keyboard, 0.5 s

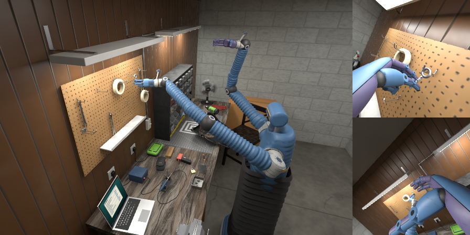R 356 218 1647, -63 5 -78, -78 -11 62, 116, tips 15 -27 139, 23 111 142, 6 111 142, -11 112 137. L -316 503 1576, -87 18 47, 50 19 85, 4, tips 14 -34 144, 23 -53 142, 6 -52 142, -9 -36 58. Camera 1331, 0 46 89, 100 -1 0

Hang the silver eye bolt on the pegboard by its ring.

R> s1 L> a5 f3 w4 i5 q2 j3 x4
